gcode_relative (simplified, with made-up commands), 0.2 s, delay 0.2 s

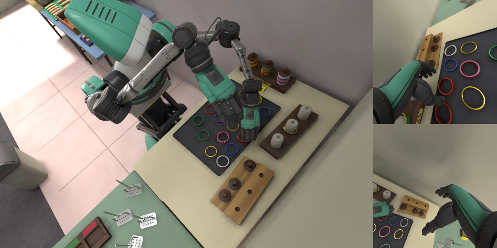R 586 -18 472, 0 0 -100, 99 -17 0, 96, tips 15 -12 123, 21 106 124, 4 106 125, -13 107 122, -28 104 102. L 573 126 78, 0 0 -100, -53 85 0, 69, tips 15 -5 124, 21 -89 126, 4 -89 125, -12 -89 121, -28 -91 109. Base. Camera 816 -288 985, -46 26 -85, 73 66 -20

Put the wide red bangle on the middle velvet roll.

T2 G91 G1 X-0.2 Y-0.5 Z-7.5 A0.0 B0.0 C0.0 S69.6
